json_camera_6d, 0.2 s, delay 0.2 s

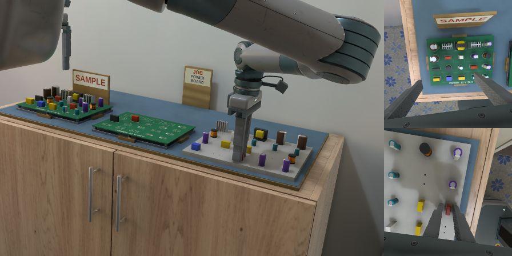R 124 69 1141, -8 95 31, -42 25 -87, 24. L -474 -213 1429, -8 95 31, 94 18 -30, 128. Base. Camera 446, 8 -95 -31
{"right": {"position": [0.124, 0.069, 1.141], "rotation": [0.904, 0.200, -0.378, -0.420, 0.247, -0.873], "gripper": 0.024}, "left": {"position": [-0.474, -0.213, 1.429], "rotation": [0.334, -0.265, 0.905, 0.939, 0.175, -0.295], "gripper": 0.128}, "base": [0.000, 0.000, 0.000]}

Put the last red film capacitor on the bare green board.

{"right": {"position": [0.124, 0.068, 1.141], "rotation": [0.904, 0.200, -0.378, -0.420, 0.247, -0.873], "gripper": 0.014}, "left": {"position": [-0.474, -0.213, 1.428], "rotation": [0.334, -0.265, 0.905, 0.939, 0.175, -0.295], "gripper": 0.128}, "base": [0.000, 0.000, 0.000]}
